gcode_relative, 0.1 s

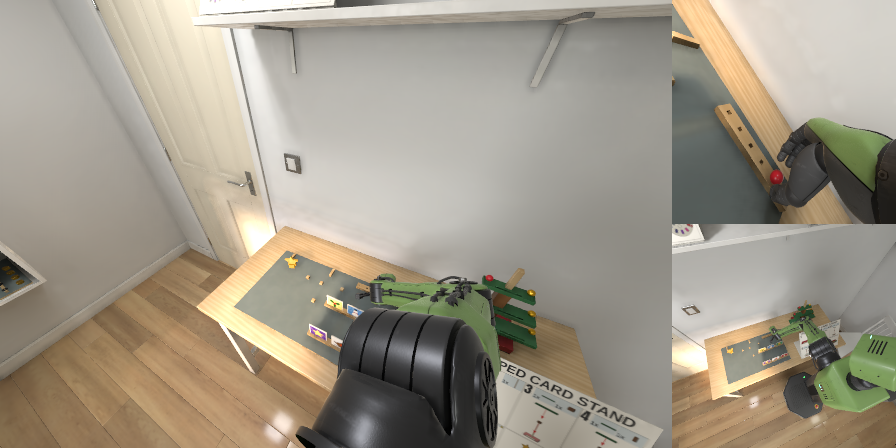R 175 -646 48, -25 -20 -95, 31 -94 12, 33, tips 15 23 125, 23 71 126, 6 71 126, -10 40 66. Base. Head -60 39. Camera 92 -75 842, 39 -68 -63, -87 -49 0

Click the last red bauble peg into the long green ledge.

G91 G1 X-1.6 Y-1.4 Z-2.9 A0.1 B0.0 C0.1 S33.3
